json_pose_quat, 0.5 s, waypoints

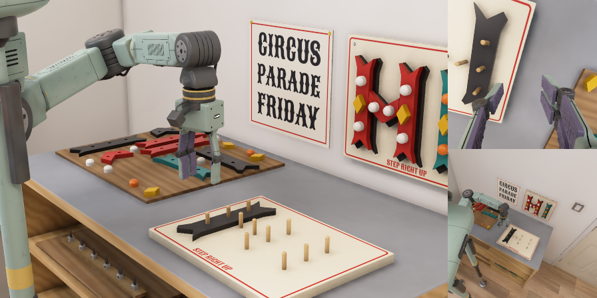R 412 -351 98, 0 -1 -100, 19 98 -1, 57. Base. Camera -751 -963 556, 86 42 -30, 43 -90 -1
{"arm": {"position": [0.412, -0.351, 0.098], "rotation": [0.002, 0.095, 0.995, -0.003], "gripper": 0.057}, "base": [0.000, 0.000, 0.000]}

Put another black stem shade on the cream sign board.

{"arm": {"position": [0.485, -0.255, 0.099], "rotation": [0.000, -0.248, 0.969, 0.000]}}
